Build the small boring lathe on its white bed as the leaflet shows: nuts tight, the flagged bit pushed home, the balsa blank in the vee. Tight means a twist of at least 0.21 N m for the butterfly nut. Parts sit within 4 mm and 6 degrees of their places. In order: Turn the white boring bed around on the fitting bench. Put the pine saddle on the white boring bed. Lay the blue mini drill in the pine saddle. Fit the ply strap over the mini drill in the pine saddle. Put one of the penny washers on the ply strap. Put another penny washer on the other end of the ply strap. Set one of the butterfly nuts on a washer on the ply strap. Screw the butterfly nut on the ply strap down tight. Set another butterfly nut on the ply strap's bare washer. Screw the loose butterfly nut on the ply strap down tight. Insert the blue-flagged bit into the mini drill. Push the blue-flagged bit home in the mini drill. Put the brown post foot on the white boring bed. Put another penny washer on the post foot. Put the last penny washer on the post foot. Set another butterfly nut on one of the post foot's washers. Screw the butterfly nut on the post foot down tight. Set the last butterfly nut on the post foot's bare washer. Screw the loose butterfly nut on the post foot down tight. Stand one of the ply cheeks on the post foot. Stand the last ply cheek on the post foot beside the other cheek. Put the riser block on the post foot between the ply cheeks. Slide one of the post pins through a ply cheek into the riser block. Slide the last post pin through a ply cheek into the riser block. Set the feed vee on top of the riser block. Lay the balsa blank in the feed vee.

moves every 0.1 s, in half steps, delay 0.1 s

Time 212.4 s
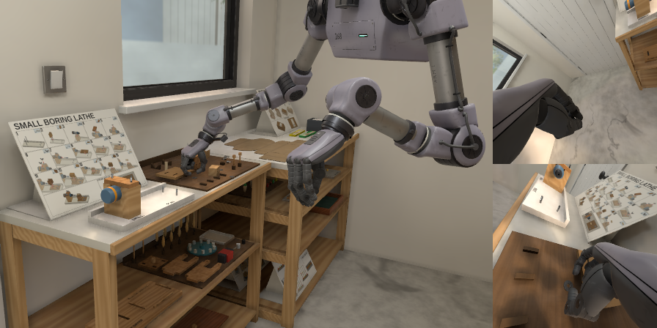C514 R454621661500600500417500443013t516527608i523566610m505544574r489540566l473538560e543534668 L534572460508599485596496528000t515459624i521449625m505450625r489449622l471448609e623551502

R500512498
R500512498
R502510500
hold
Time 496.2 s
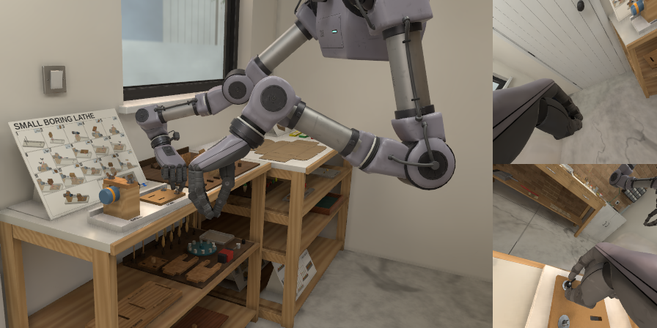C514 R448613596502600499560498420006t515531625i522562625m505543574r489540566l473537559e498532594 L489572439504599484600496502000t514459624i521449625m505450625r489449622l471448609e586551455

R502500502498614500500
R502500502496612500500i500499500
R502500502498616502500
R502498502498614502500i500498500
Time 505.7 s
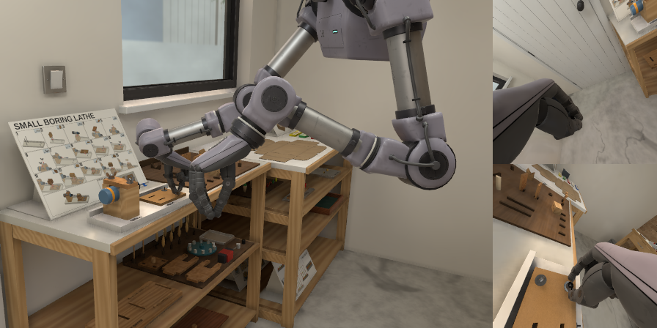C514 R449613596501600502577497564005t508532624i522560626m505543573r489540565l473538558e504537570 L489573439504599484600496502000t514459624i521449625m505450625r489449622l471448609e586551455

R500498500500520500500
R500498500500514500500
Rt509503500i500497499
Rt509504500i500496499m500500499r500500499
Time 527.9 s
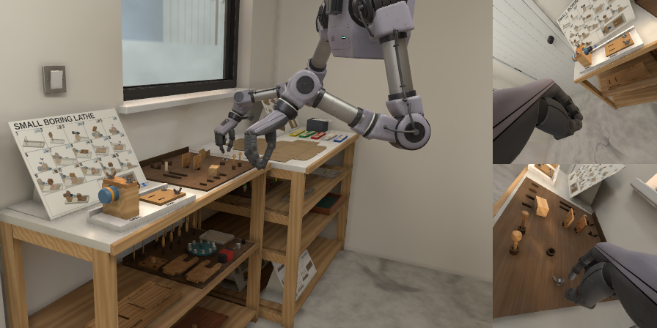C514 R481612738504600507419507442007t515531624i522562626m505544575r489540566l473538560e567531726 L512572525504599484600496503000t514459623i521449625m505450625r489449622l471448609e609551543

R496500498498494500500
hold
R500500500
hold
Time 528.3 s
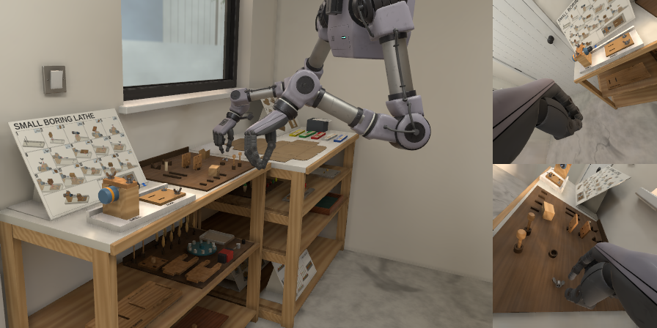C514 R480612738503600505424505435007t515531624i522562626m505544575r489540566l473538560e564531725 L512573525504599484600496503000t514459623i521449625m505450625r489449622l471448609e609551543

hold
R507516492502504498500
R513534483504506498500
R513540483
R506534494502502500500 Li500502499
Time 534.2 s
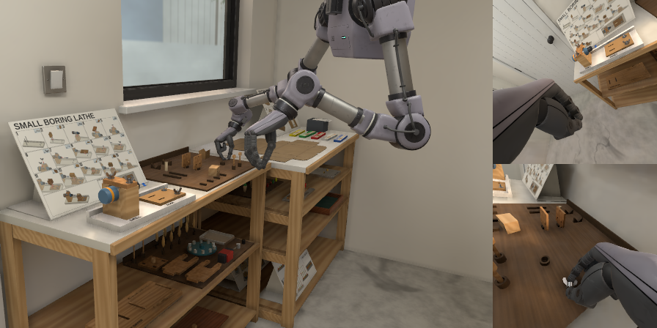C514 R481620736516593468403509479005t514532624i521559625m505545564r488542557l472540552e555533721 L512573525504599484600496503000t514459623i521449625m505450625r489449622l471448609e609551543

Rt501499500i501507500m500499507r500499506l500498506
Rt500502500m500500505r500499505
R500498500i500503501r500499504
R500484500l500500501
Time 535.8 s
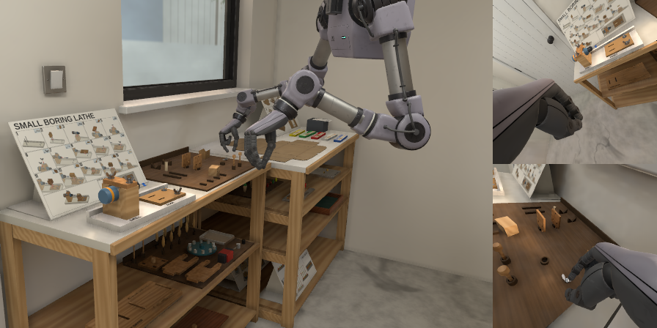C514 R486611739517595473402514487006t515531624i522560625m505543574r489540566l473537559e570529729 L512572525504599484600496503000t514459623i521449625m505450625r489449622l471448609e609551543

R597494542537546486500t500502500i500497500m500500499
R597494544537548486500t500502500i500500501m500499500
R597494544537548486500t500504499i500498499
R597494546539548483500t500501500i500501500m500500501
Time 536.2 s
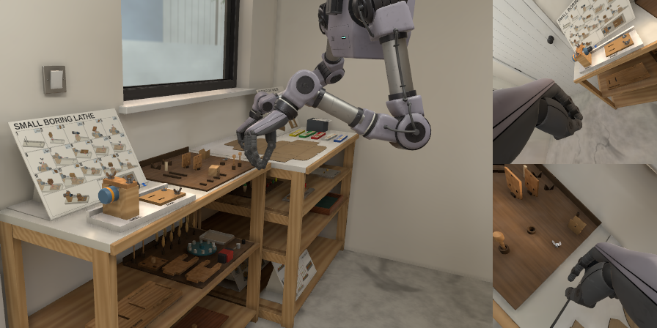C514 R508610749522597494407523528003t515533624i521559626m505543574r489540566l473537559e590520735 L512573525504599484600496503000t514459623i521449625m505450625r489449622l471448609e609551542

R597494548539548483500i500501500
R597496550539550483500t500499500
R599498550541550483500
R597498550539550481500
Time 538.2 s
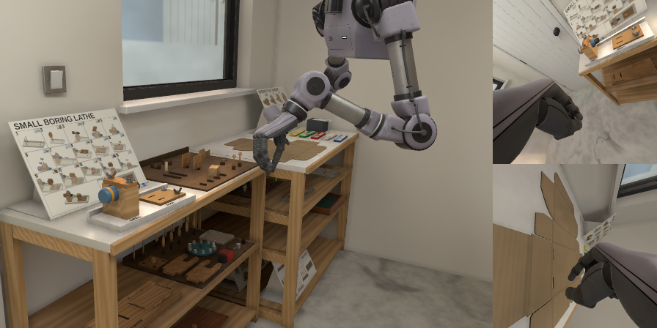C514 R548607772560575528469490595003t515533624i522560626m505543574r489540566l473537559e596525725 L519573516506599485599496512000t514459623i521449625m505450625r489449622l471448609e613551543

B509511571
B509511574
B510511575
B509510571
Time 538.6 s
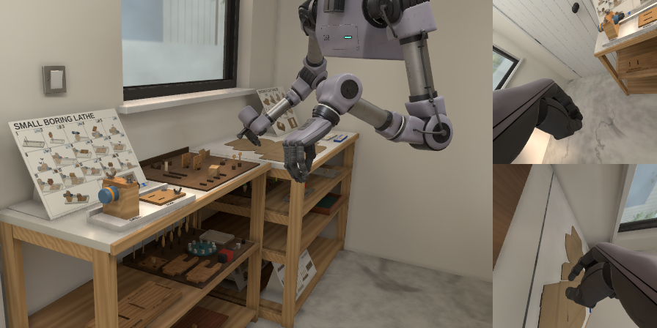C514 R512607754553575540450490586003t515533624i522560626m505543574r489540566l473537559e570525719 L537572498509599486595496532000t514459623i521449625m505450625r489449622l471448609e624551543

B508509565
B507508555
B506506541
R500500502500500500500 B504504527
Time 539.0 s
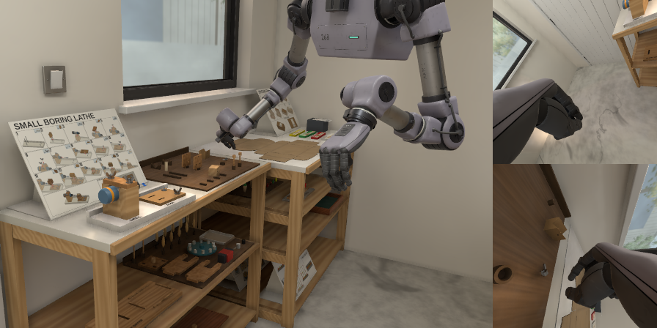C514 R488607736546575548437490577003t515533624i522560626m505543574r489540566l473537559e547525708 L554572487511599488588496547000t514459623i521449625m505450625r489449622l471448609e633551546

B501502512
hold
hold
hold
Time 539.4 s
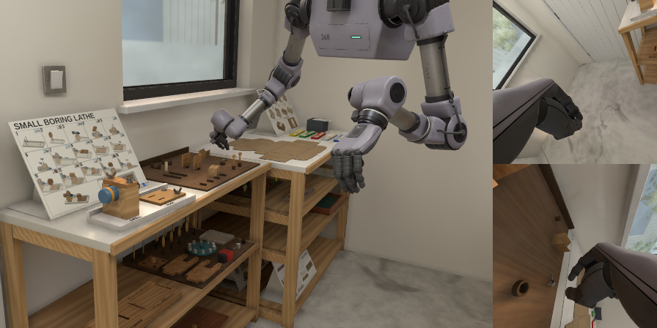C514 R481607730544575550433490574003t515533624i522560626m505543574r489540566l473537559e541525705 L560573484512599488585496552000t514459623i521449625m505450625r489449622l471448609e635551547

hold
hold
R498510500
R498522498
R498526496
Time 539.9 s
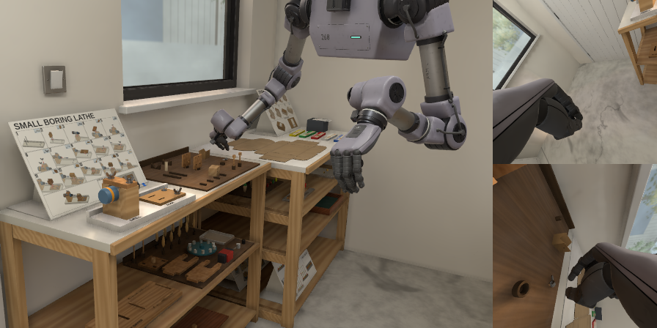C514 R481608730544575550433490574003t515533624i522560626m505543574r489540566l473537559e541526704 L559573484512599488585496552000t514459623i521449625m505450625r489449622l471448609e635551547

R498520496500498500500
R498510498
hold
hold
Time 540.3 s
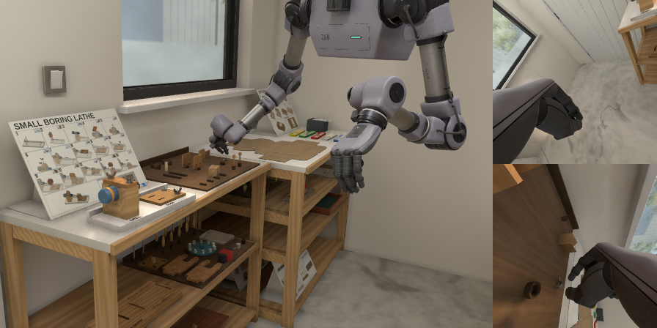C514 R480612729544575550433490573003t515533624i522560626m505543574r489540566l473537559e542530700 L560572484512599488585496552000t514459623i521449625m505450625r489449622l471448609e635551548

hold
hold
hold
R500500502
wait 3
R500520504500500498500
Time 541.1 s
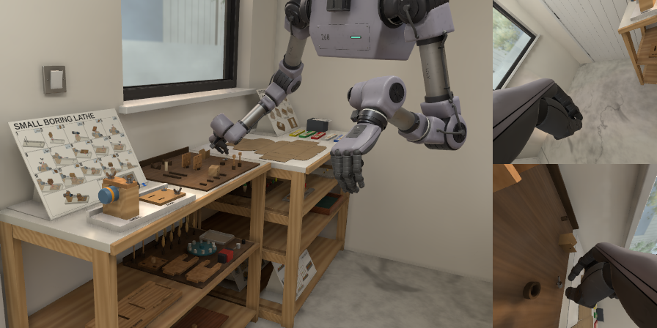C514 R480612729544575550433490573003t515533624i522560626m505543574r489540566l473537559e542530700 L560573484512599488585496552000t514459623i521449625m505450625r489449622l471448609e635551547

R503538508500500496500
R509542509
R511532513500498498500
R507516510
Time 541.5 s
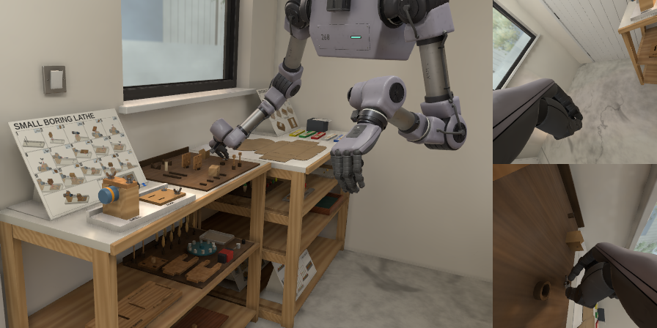C514 R481618731545574550433491574003t515533624i522560626m505543574r489540566l473537559e541534696 L560572484512599488585496552000t514459623i521449625m505450625r489449622l471448609e635551548

hold
hold
Rt500501500i500499500
Rt500504500i500496500
hold
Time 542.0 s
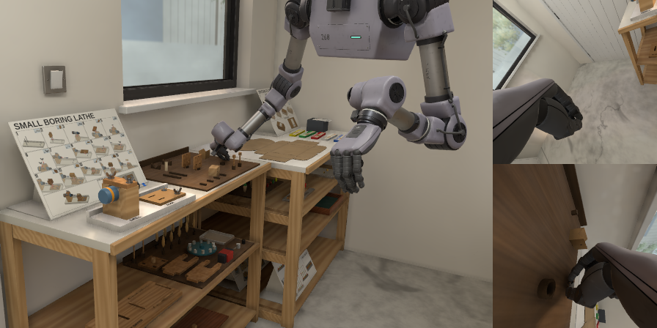C514 R482620732545574551432491573003t515533624i521559625m505543574r489540566l473537559e541535695 L559573484512599488585496552000t514459623i521449625m505450625r489449622l471448609e635551547

Rt500504500i500495500
Rt500504500i500494499
Rt500504500i499493499
Rt500503499i499494498
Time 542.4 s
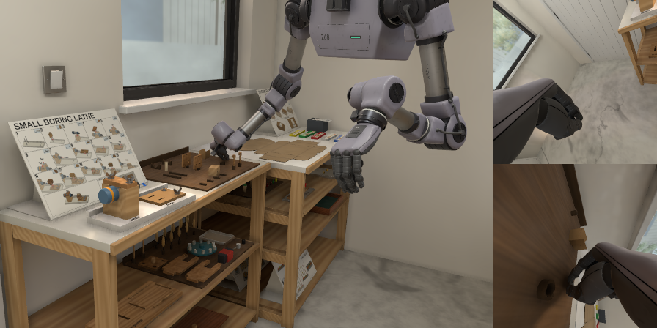C514 R481619732545574551432491573000t515537624i521556626m505543574r489540566l473537559e541535695 L559573484512599488585496552000t514459623i521449625m505450625r489449622l471448609e635551547

Rt501508497i499489496m500500497r500500498l500500498
Rt502514494i499484492r500500497
Rt503516494m500500497l500500497
Rt504516494i499484493m500500497r500500497
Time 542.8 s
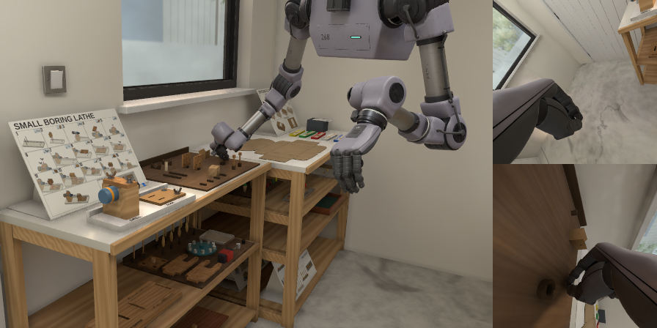C514 R481619732545574551432491573000t514538624i521553626m505544572r489540564l473537558e541535695 L559573484512599488585496552000t514459623i521449625m505450625r489449622l471448609e635551547

Ri499485494m500500497r500500497l500500498
Rm500500497l500500498
Rm500500497r500501497l500500498
hold
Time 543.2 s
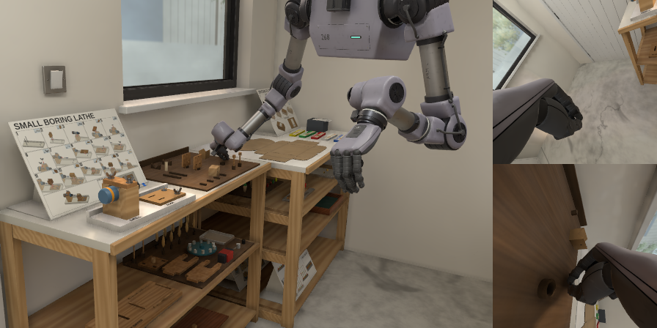C514 R482619732545574551432491573000t513539624i521553626m505544568r489540560l473537555e541535695 L559573484512599488585496552000t514459623i521449625m505450625r489449622l471448609e635551547

Rm500500497r500501497l500501498
R502498500
R502492500m500500497r500501498l500501498
R500484502t505513496i499487495m500501498
R498474498498500502500t505508498i499491497m500501498r500501499l500501499
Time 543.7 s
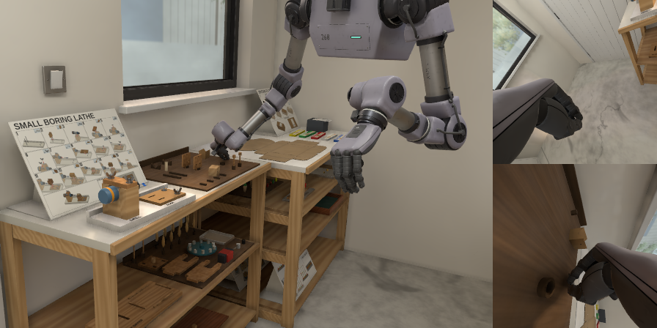C514 R482619732545574550432492573000t513539624i521553626m505544565r488542557l473538553e542534696 L560573484512599488585496552000t514459623i521449625m505450625r489449622l471448609e635551547

R493460484488492505500t505507498i500493497
R490454467476484506500m500500501r500500501
R480464437468478508500i499491497m500500501
R470480412464476508500t502510497i499489496l500501500
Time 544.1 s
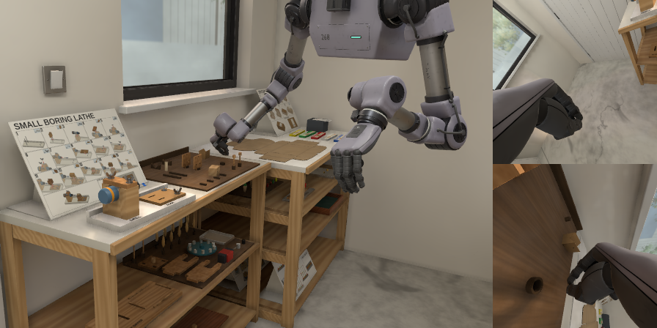C514 R481612729540579547428495570000t515538624i521554626m505545563r488543556l472539552e543525705 L560572484512599488585496552000t514459623i521449625m505450625r489449622l471448609e635551547

R467490400462476508500t502511496i499488495m500500499r500500499
R468490404464476508500t502513495i499486494l500501499
R468490404463476510500t503515495i499485494
R466492404463476510500t504516494i499484493
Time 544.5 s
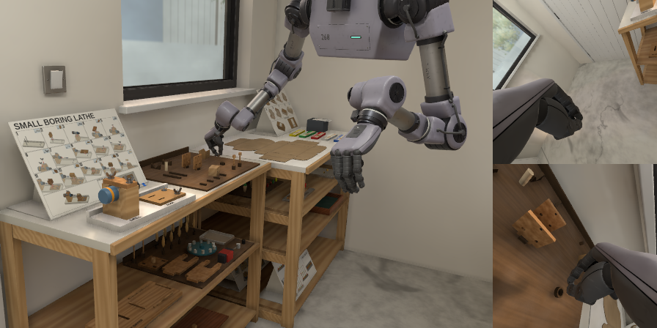C514 R474609709527591531417506556000t515538624i521554626m505545563r488543556l472540551e542517711 L560573484512599488585496552000t514459623i521449625m505450625r489449622l471448609e635551547

R466492402463476510500
R465492400463476510500
R466492404463476510500
R464492404463476510500
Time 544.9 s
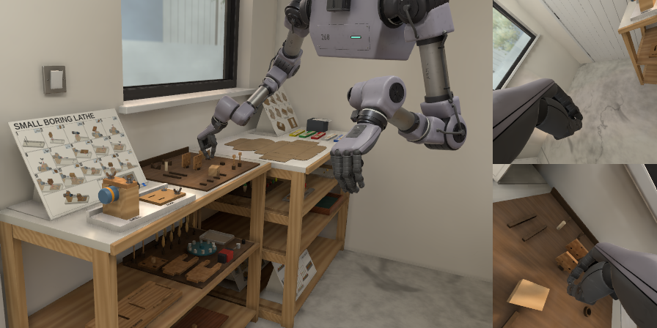C514 R467608688517598510408512538000t514539624i521553626m505545563r488542556l472540551e541515712 L560572484512599488585496552000t514459623i521449625m505450625r489449622l471448609e635551548

R466492404465476510500
R466494404465476510500
R464494404463474510500
R464494406463476510500
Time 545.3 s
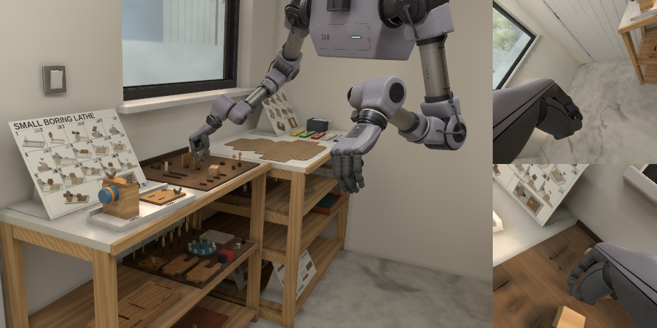C514 R459606666510599487402512518000t514539624i521553626m505545563r488542556l472540551e540520709 L560573484512599488585496552000t514459623i521449625m505450625r489449622l471448609e635551548

R464494404463476510500
R466494404463476510500
R464494402463476510500
R462494402465476510500
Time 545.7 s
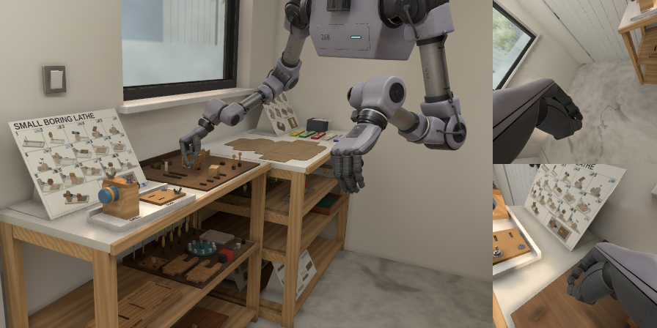C514 R453605648508594467400508500000t514539624i521553626m505545563r488542556l472540551e539528702 L560572484512599488585496552000t514459623i521449625m505450625r489449622l471448609e635551548

R462494402465476510500
R464496406465476510500
R464496406465476510500
R464500406465476510500
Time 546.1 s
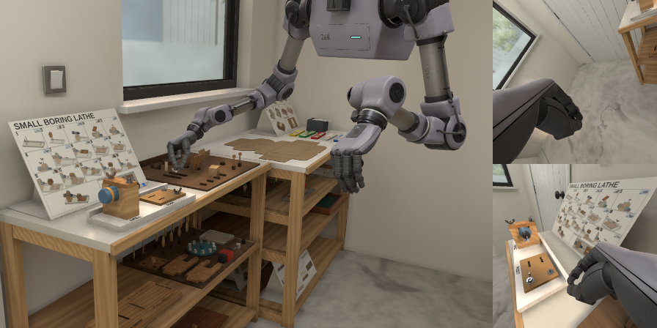C514 R444603625510581443402497480000t514539624i521553626m505545563r488542556l472540551e533537691 L560573484512599488585496552000t514459623i521449625m505450625r489449622l471448609e635551548

R471514426468476508500
R478528445470478508500
R488534473480486505500
R495534490490494503500
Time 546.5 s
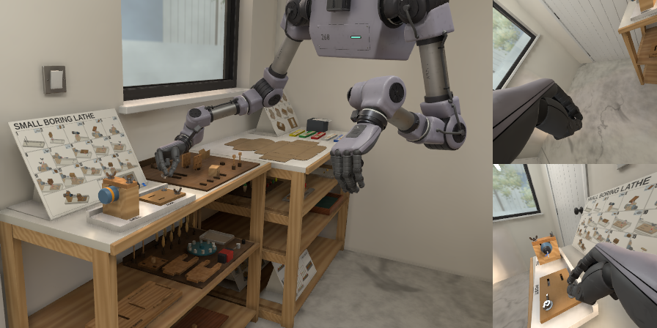C514 R439605609515568429407486467000t514539624i521553626m505545563r488542556l472540551e521541679 L560572484512599488585496552000t514459623i521449625m505450625r489449622l471448609e635551548

R500524500
Rt504511497i499489496r500501500
R498502502500500500500t504507498i499493497
Rm500500501r500500501l500500501
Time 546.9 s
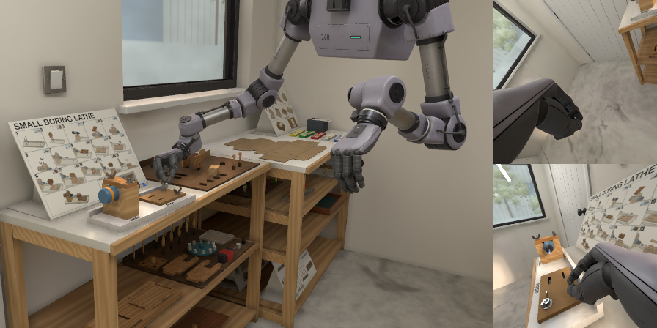C514 R438610606517564425408482464000t514539624i521553626m505545563r488543556l472540551e517542674 L560572484512599488585496552000t514459623i521449625m505450625r489449622l471448609e635551548

R500500500l500499501
R502500500500500502500
R504502502500500506500
R504506504501500510500
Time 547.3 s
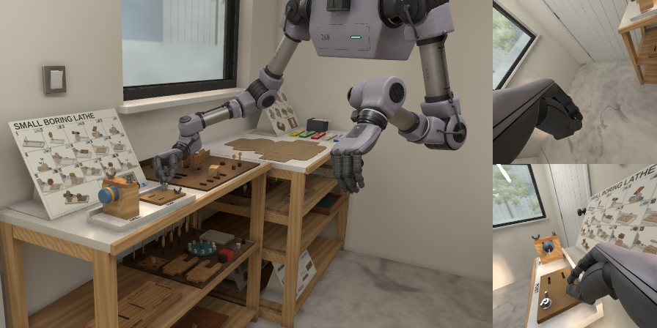C514 R438610607516564425408481464000t516538624i521554626m505545564r488543556l472540552e517542674 L560573484512599488585496552000t514459623i521449625m505450625r489449622l471448609e635551547

R502508502
R500508500498500502500
R500508498
R500510500
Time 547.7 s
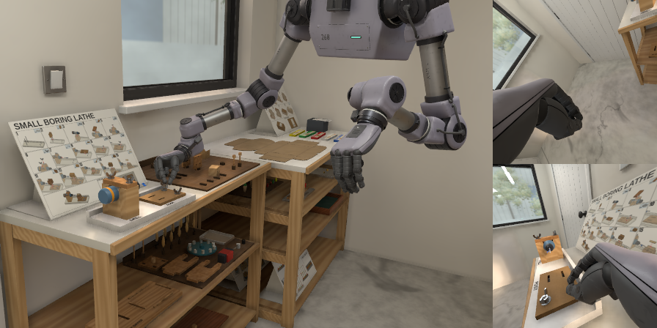C514 R438611607513564424409477464000t516538624i521554626m505545564r488543557l472540552e517542674 L560572484512599488585496552000t514459623i521449625m505450625r489449622l471448609e635551547

R500510500
R500508500
R500506500
hold
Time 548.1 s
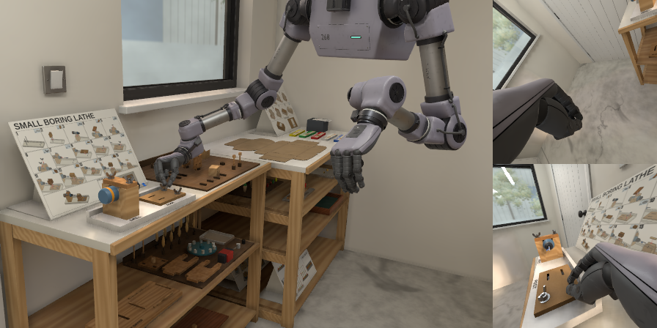C514 R438613607513564424409477464000t516538624i521554626m505545564r488543557l472540552e516543672 L560572484512599488585496552000t514459623i521449625m505450625r489449622l471448609e635551547

Rt501508498m500500501r500500501
R500498502
hold
hold
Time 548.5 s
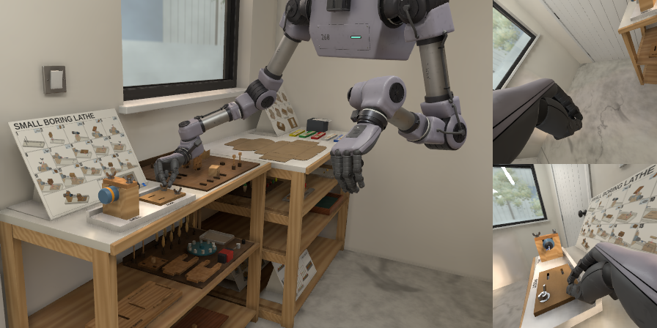C514 R438614607513564424409477464000t515538624i521555626m505545564r488543557l472540552e516543672 L560572484512599488585496552000t514459623i521449625m505450625r489449622l471448609e635551547

R500500500
hold
Rt502506498i500493498
R500500502t501502499i500497499
Rt500499500i500501500
hold
Rt500499500i500501500
Rt500499500
Rt500497500i500502500
Rt500495500i501506499m500499502r500499502l500499502
Ri500505499m500499505r500499505l500499504
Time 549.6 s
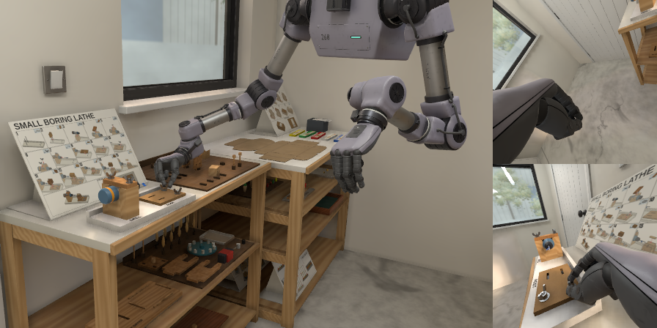C514 R438614607513564424409477465000t515536624i521557626m505545565r488543557l472540552e516543672 L560573484512599488585496552000t514459623i521449625m505450625r489449622l471448609e635551547

Rm500499507r500499505l500498505
R500498500i500501500m500500506r500499505l500499505
R498486504502498502500m500500504r500499504
R497472508508494505500i500499500m500500503r500499503l500500502
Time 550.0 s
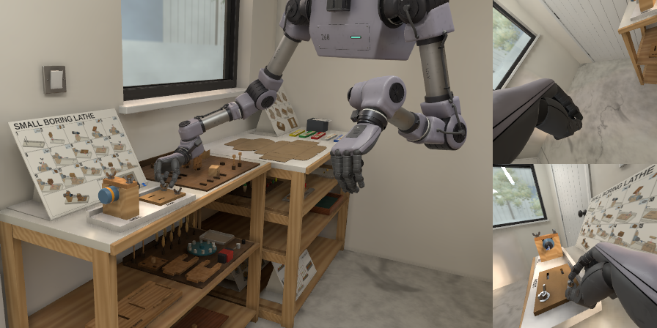C514 R438613607513564424409477465006t515532624i522562625m505543571r489541563l473538557e516543672 L560573484512599488585496552000t514459623i521449625m505450625r489449622l471448609e635551547

R494470504523476517500l500500501
R493476492538460528500l500500501
R493482482548450533500
R497490480550448533500
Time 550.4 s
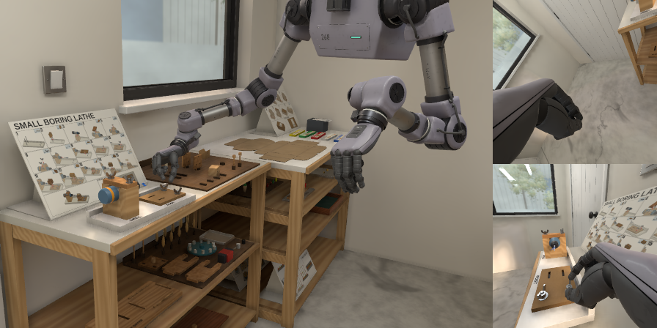C514 R437609608516576438419474447006t515532624i522561625m505543574r489540566l473538559e516541675 L560573484512599488585496552000t514459623i521449625m505450625r489449622l471448609e635551547

R497492480550448535500
R497492480550448537500
R499494482548452533500
R501496482544456529500
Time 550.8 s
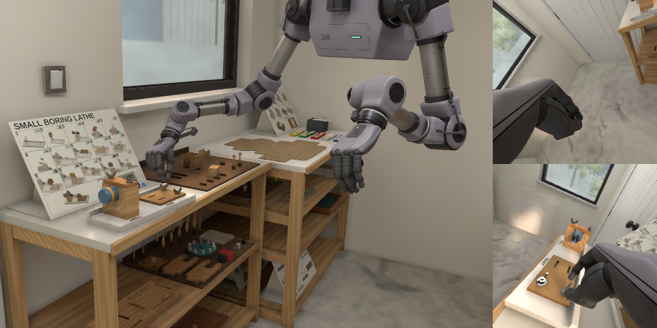C514 R437607605511596475452483414006t515532624i522561625m505543574r489540566l473538559e514544667 L559573484512599488585496552000t514459623i521449625m505450625r489449622l471448609e635551548

R499512488529472518500
R500530496512492507500
R502534502502538502500
R502522502500582500500
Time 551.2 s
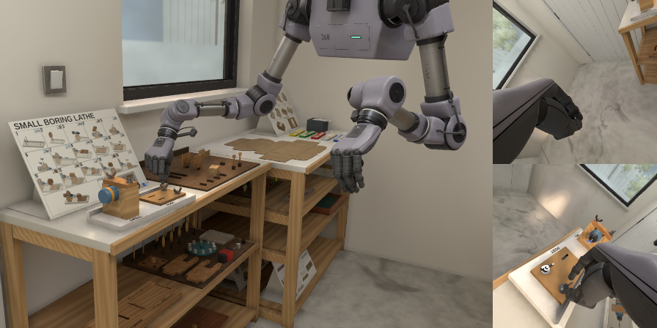C514 R436610604500600497472497404006t515532624i522561625m505543574r489540566l473538559e514547657 L559572484512599488585496552000t514459623i521449625m505450625r489449622l471448609e635551548

R506514502500604500500
R502504502500610502500
R504502502502614502500
R504500502502612502500
